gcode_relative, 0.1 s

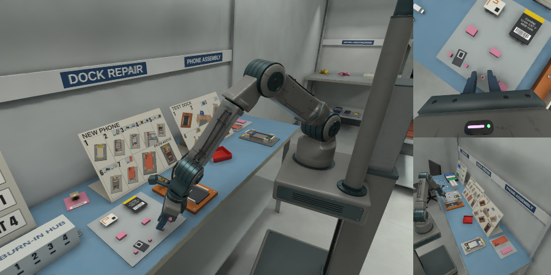R 463 518 42, 41 23 -88, 50 -86 0, 24. Camera 47 947 614, 44 -80 -42, -88 -48 -1

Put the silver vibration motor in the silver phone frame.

G91 G1 X0.1 Y0.2 Z-4.3
